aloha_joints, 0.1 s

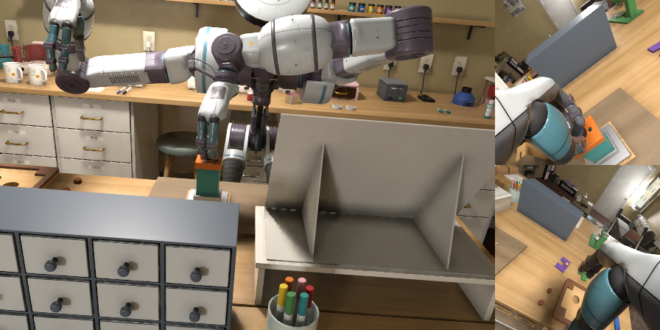R joints 31 77 56 123 89 -106 23, 478 -531 327, 0 0 -100, 100 0 0, 119, tips 21 -13 152, 30 130 154, 6 130 155. L joints 150 19 -101 118 72 -81 98, 633 -129 162, 0 1 -100, -100 7 0, 15, tips 22 -41 151, 34 -78 154, 8 -76 153. Torso joints 280. Base. Camera 1611 -32 554, -92 0 -40, -3 100 8
[2.619, 0.330, -1.755, 2.067, 1.251, -1.418, 1.717, 0.13, 0.022, -0.041, 0.151, 0.034, -0.078, 0.154, 0.008, -0.076, 0.153, 0.543, 1.344, 0.977, 2.143, 1.553, -1.851, 0.398, 1.00, 0.021, -0.013, 0.152, 0.030, 0.130, 0.154, 0.006, 0.130, 0.155, 0.280, 0.000, 0.000, 0.000]

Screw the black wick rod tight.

[2.575, 0.441, -1.730, 2.086, 1.242, -1.168, 1.295, 0.00, 0.024, -0.060, 0.146, 0.032, -0.066, 0.150, 0.008, -0.068, 0.150, 0.543, 1.346, 0.976, 2.142, 1.553, -1.852, 0.398, 1.00, 0.021, -0.013, 0.152, 0.030, 0.130, 0.154, 0.006, 0.130, 0.155, 0.280, 0.000, 0.000, 0.000]
